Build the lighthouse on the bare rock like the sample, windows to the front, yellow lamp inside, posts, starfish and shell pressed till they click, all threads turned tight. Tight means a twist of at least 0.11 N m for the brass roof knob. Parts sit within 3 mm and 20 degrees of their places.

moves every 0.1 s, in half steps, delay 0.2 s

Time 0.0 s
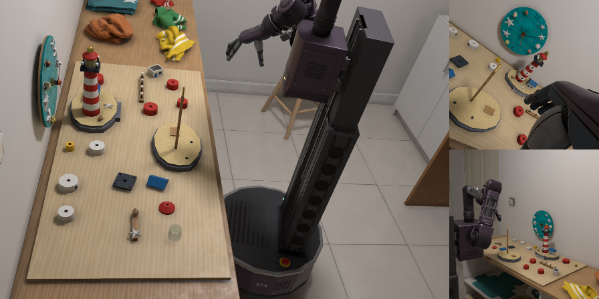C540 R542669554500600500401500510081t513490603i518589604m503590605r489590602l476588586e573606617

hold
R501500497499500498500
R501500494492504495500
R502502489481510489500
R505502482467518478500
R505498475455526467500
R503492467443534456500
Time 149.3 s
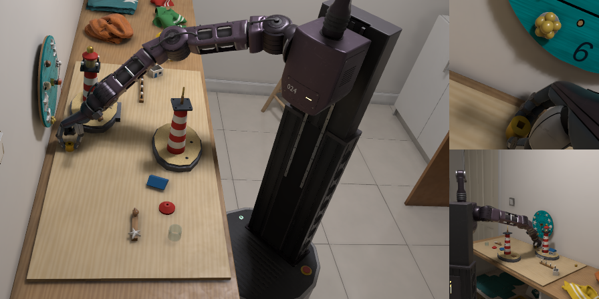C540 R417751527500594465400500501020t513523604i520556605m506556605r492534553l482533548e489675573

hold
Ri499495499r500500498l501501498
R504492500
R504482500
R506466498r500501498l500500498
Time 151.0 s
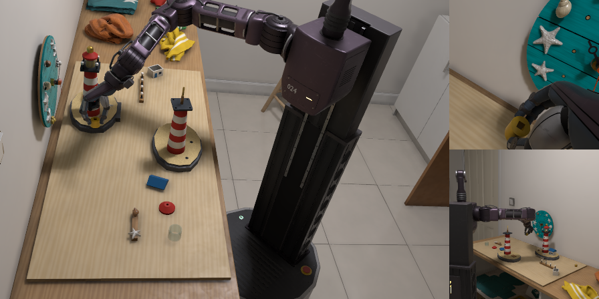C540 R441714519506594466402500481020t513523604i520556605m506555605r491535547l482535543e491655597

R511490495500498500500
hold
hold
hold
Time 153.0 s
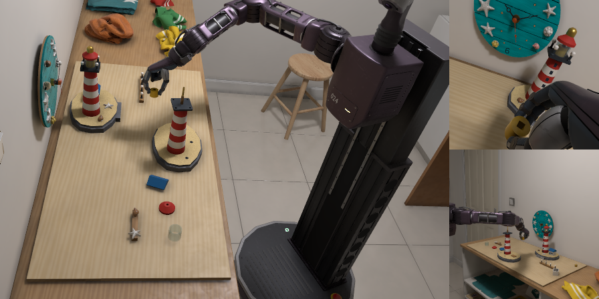C540 R477711560496594466401500512020t514523604i520556605m505555605r491536547l482535543e549654619

hold
hold
R502490499500498500500
R503476498500496500500
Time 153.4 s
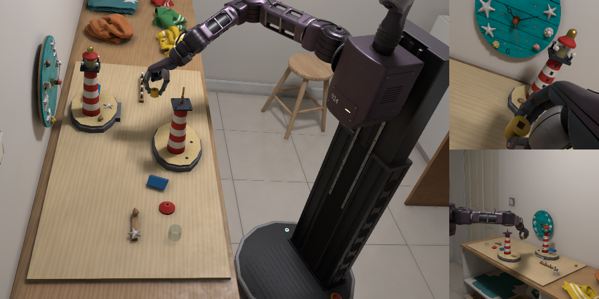C540 R477711559496594466401500512020t514523604i520556605m505555605r491536547l482535543e549654619

R511456491500492500500
R521444484500490500500
R538436471500486500500
R554432458500484500500t500510497i499493498
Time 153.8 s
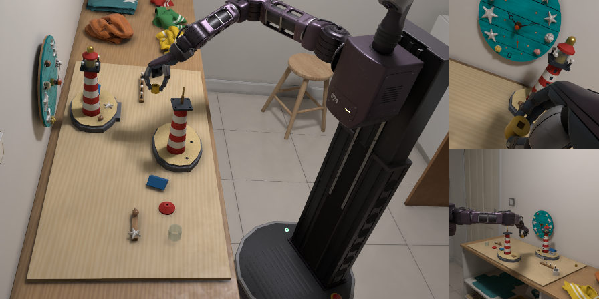C540 R479704558497594466400500508020t514523604i520556605m505555605r491536547l482535543e550653620

R563428450500482500500
R565430449500484500500
R561436454500484500500
R552444459499486498500
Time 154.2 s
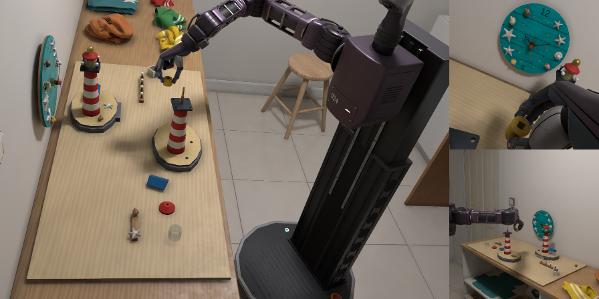C540 R490690549501594466400499497020t513523604i520556605m505555605r491536547l482535543e551650621

R538458471499490498500
R525474479500492500500
R512488490
hold
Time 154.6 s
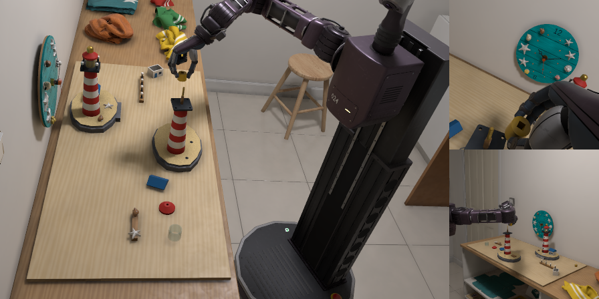C540 R498682543503594466401500489020t513523604i520556605m505555605r491536547l482535543e551648621

hold
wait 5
R503502486503498501500
R504504473507496503500
R506510465509494503500e480490477
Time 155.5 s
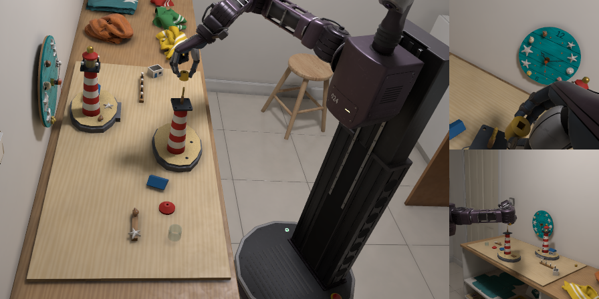C540 R498681543504594466401500489020t513523604i520556605m505555605r491536547l482535543e551648621

R508516464508492505500e481490474
R505522475505494504500
R504528488
R503536498
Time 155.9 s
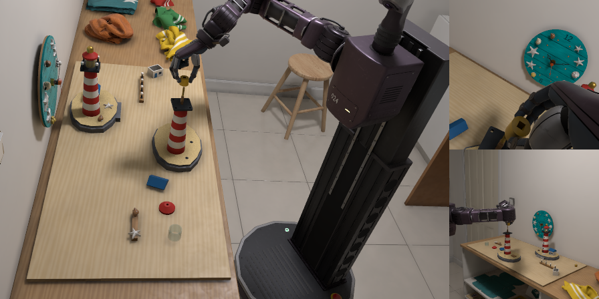C540 R499684537503596471401498484020t513523604i520556605m505555605r491536547l482535543e547646616

R504542500
R502546499
R502548499
R502542499
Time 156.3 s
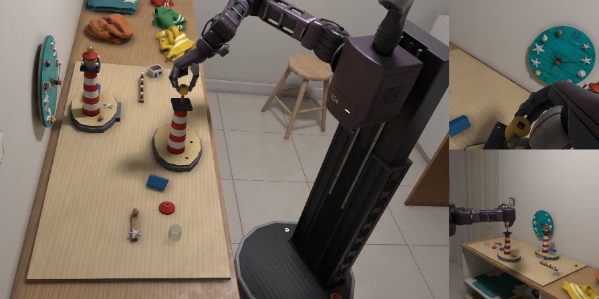C540 R499690536502596471401498483020t513523604i520556605m505555605r491536547l482535543e547648616

R503532498t500508498i499495499m501497499
R502516499t500503500i500498500m500499500
R502506499t500499500i500501500m500501500
Rt500497500i500503500m499503500
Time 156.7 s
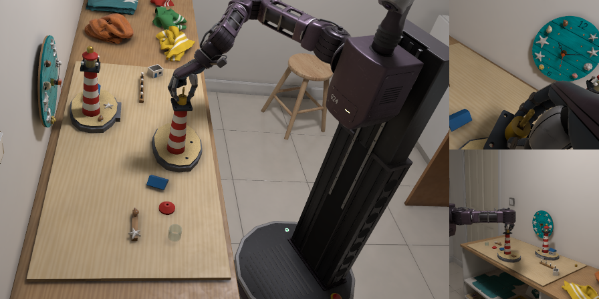C540 R499699536502596471401498483020t513523604i520556605m505556605r491536547l482535543e546651616

Rt500495500i500505500m500505500
Rt500491500i500509500m500509500r500499504l500499501
Rt500493500i500507500r500499503l500498505
Rr500498506l500499504
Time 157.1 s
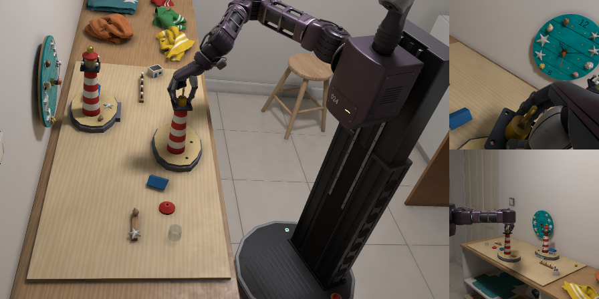C540 R499700537502596471401498484026t513520604i520559605m504559605r491536547l482535543e546651616

Rr500500503
Rr500500503l500500501
Rr500500502l500500501
Rm501500500l500500501
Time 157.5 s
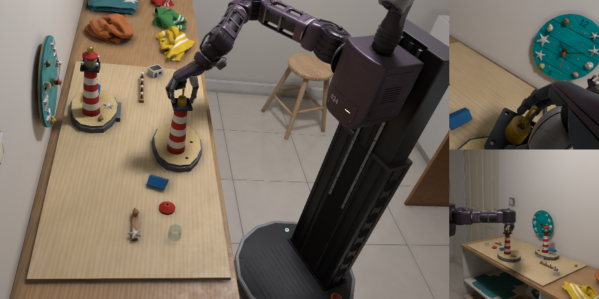C540 R499700536502596471401498484040t513513604i520566605m505566605r491535553l482534547e546651616

Rl501500501
Rr500500501l501500501
hold
Rl500500501
R501494502
R501484509
R499464517
R498442523
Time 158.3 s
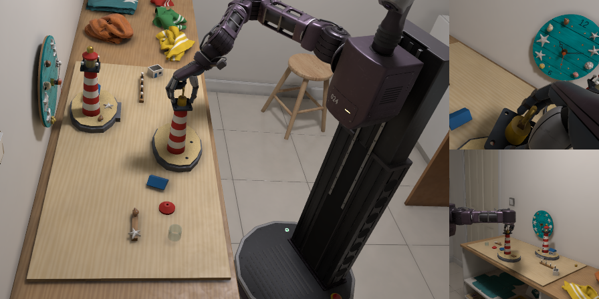C540 R499699537502596471401498484041t513513604i520566605m506566605r491534555l482533550e547651616

R498424511t500496500i500505500m500505500
R500414486502500499500e493468490
R503422457t500496500e478466469
R506446439e469470456
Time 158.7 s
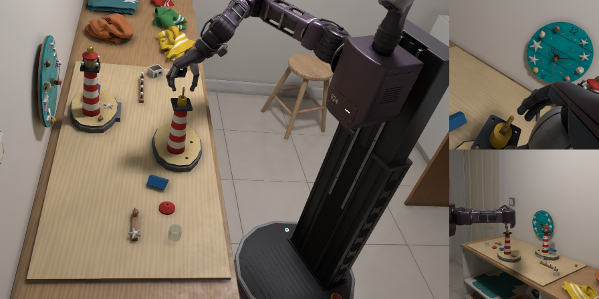C540 R498687540502596471401497484045t513511604i520568605m506568605r491534555l482533550e548647618

R505488427e465480446
R507528419
R507558412503500501500
R510574408
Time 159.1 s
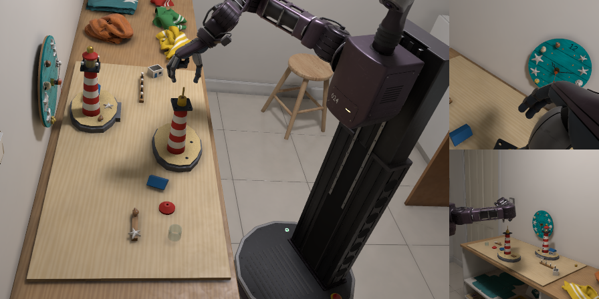C540 R499679528503596472401498484050t513508604i520571605m506571605r491534555l482533550e541643607

R510578408
R508578409
R510578408
R510578408500500500500e477538410
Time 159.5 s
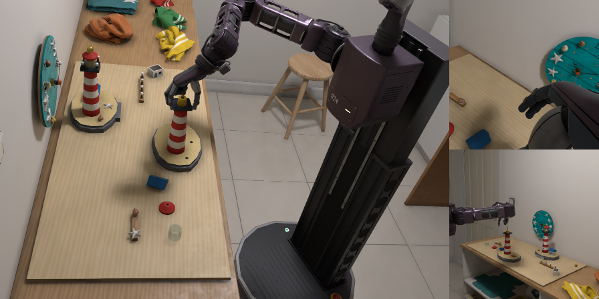C540 R500694511503596474401499484050t513508604i520571605m506571605r491534555l482533550e533648591

R510580408
R509578411
R509578411500500500500e499546406
R509576411e505544401
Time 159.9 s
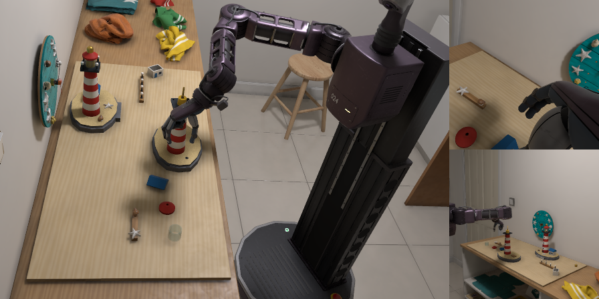C540 R501708495504596474401499484050t513508604i520571605m506571605r491534555l482533550e530654577

R508576409e513548399
R508576409500500500500e522554402
R508574414e530552402
R507568419
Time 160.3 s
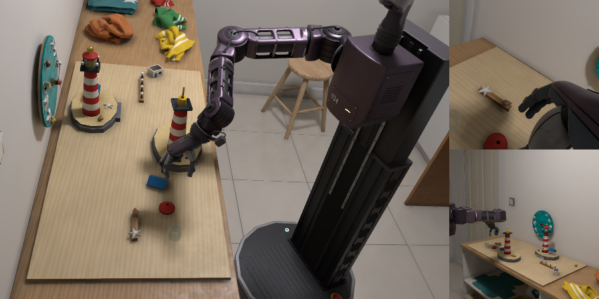C540 R503725475504597474401500484050t513508604i520571605m506571605r491534555l482533550e532666553

R507556434
R504538455
R503520475
hold
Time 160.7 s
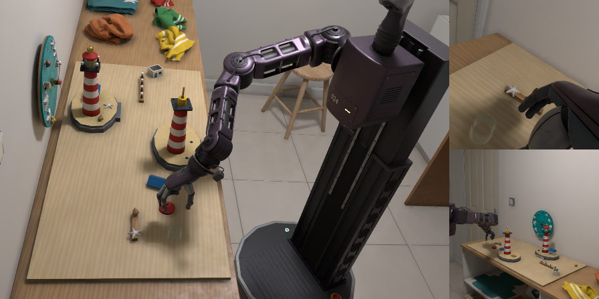C540 R504738460505597474401500483050t513508604i520571605m506571605r491534555l482533550e539674537

hold
hold
hold
hold
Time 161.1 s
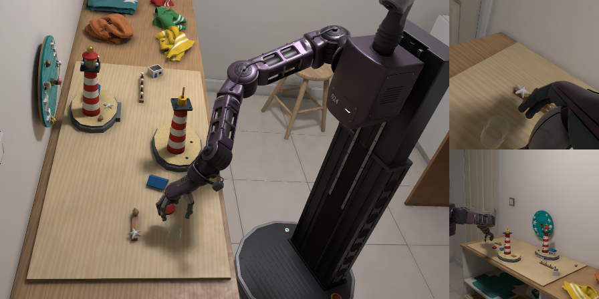C540 R504740458504596474401500483050t513508604i520571605m506571605r491534555l482533550e540675536

hold
R501498502
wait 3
R503506491
R506514480
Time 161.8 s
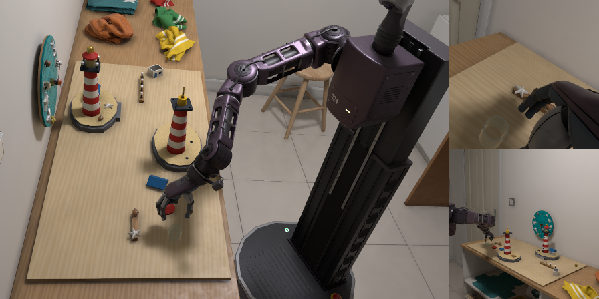C540 R504740458504596474401500483050t513508604i520571605m506571605r491534555l482533550e540675536

R509528470
R510536467t500502500
R508536476t500507500i499497500m500498500
R505528490t500503500m500497500
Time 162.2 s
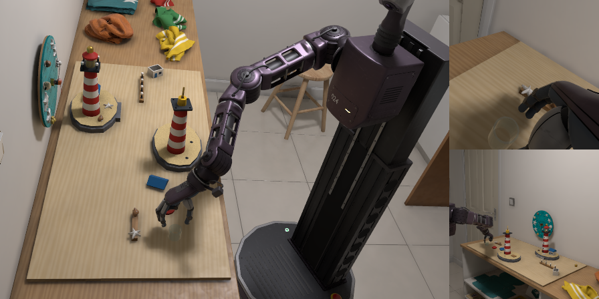C540 R504744454504596474401500483050t513508604i520571605m506571605r491534555l482533550e543677532

R502516499t500505500
R503506501t500499500i500499500
hold
Rt500504500i500495500m500495500
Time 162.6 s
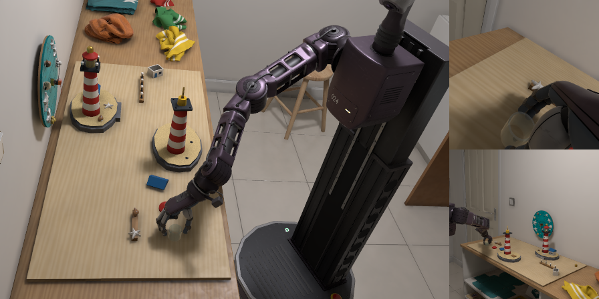C540 R505749452504596474401500483042t513513604i520568605m506568605r491534555l482533550e548681527

Rt500504500
Rt500504500i500495500m500495500
Rt500504500i500495500m500495500
Ri500495500m500495500
Rt500499500i500495500m500498500
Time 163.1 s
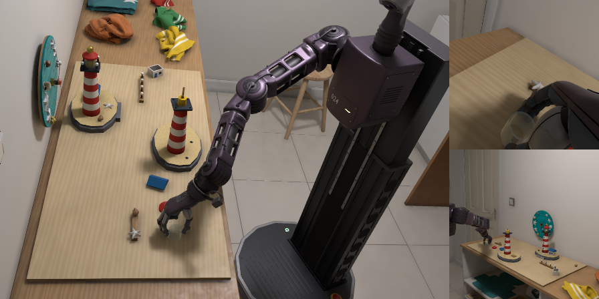C540 R505749452504596474401500483034t513516604i520563605m506563605r491534555l482533550e548681527

Rt500504499i500499499
Rt501509498i500498499m499498499r500500498l501500498
Rt501511498m499497499
Ri500496500m500496499r500500498
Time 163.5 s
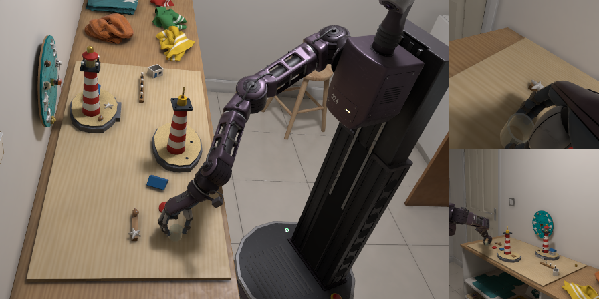C540 R505749452504596474401500483032t513515604i520560605m506560605r491534555l482533550e548681527

Rr500500498l500500498
Rt500508499i499495499r500500498
Rr500500498l500500498
hold
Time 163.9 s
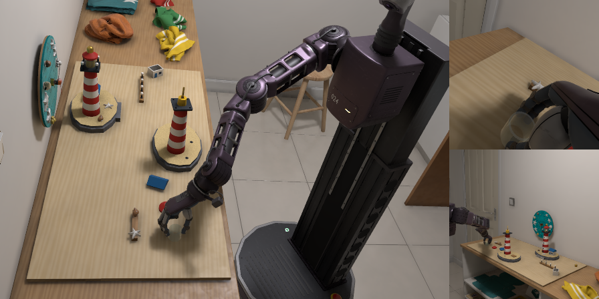C540 R505749452504596474401500484030t513518604i520561606m506561605r492534552l482533547e548681527

R503492501r500500498l500501498
R503478501
R500458507
R498436516502498499500r500501498l500501498
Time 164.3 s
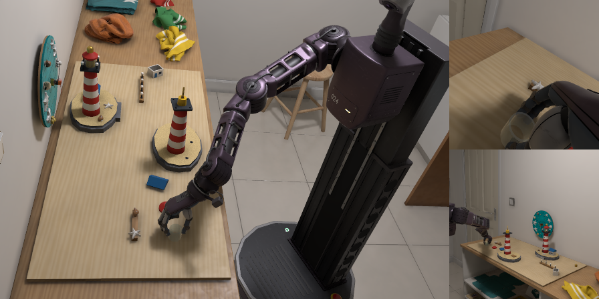C540 R505748452504597474401500483030t512517604i520560605m506561605r492534551l482534545e548681527

R496422538500494500500
R495418565500490500500
R492422586500488500500e444444608
R491422596502486499500t501509499r500501499e453438616
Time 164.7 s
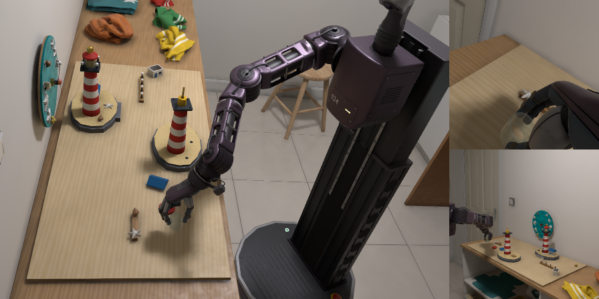C540 R504737455505597475402500482030t512517604i520560605m506561605r492535548l482535543e541675534

R490422599502484499500
R490422599502484499500
R491424596500484500500
R491422596500484500500
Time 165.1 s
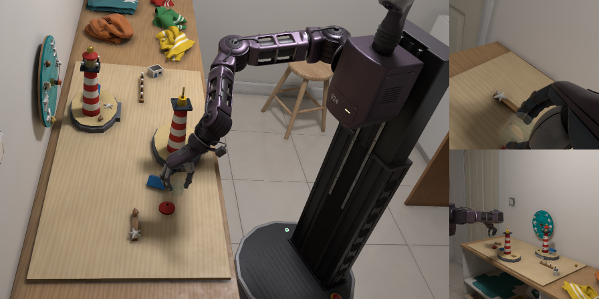C540 R502720475507597475404499472030t513518605i520560605m506561605r492536547l482535543e530661561

R491422596499484498500e505450607
R491422596501484497500
R489424597502484499500
R491422596500484500500
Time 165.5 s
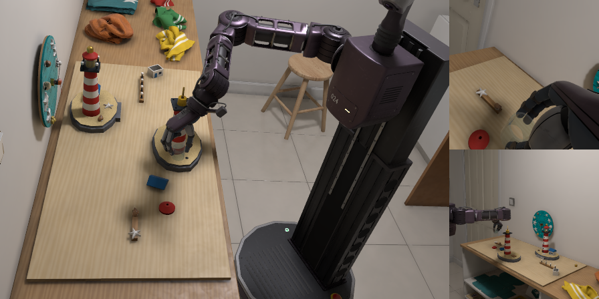C540 R500705494509597476407499462030t513518605i520560605m506561605r492536547l482535543e531652583

R491422596500484500500
R491422596502484499500
R490424595502486499500
R490428592500486500500
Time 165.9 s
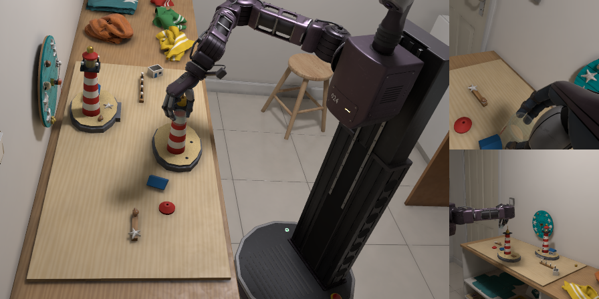C540 R498690514512597477412499453030t513518605i520560605m506561605r492536547l482535543e538646601

R491444589500486500500
R492472586500486500500
R493496571502488499500
R495508551502492499500
